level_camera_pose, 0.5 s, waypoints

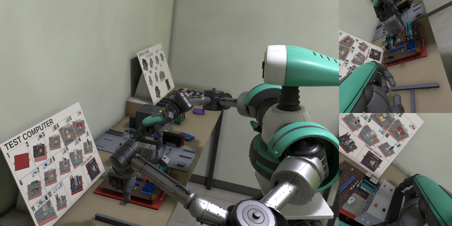R -27 595 1232, -7 100 2, -95 -8 29, 51, tips 15 2 125, 15 92 125, 6 45 63, -10 42 56, -21 39 54. L -68 599 865, 1 100 0, 15 0 -99, 8, tips 17 -31 106, 18 -64 108, 6 -44 74, -10 -40 66, -22 -39 60. Base. Camera 1565, 3 35 94, 100 -10 0
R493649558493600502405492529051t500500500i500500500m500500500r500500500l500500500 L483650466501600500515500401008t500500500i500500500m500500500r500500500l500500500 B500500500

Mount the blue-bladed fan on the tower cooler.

R493650558493600502405492529057t500496500i500504500r500500499l499500501 Lt499500500
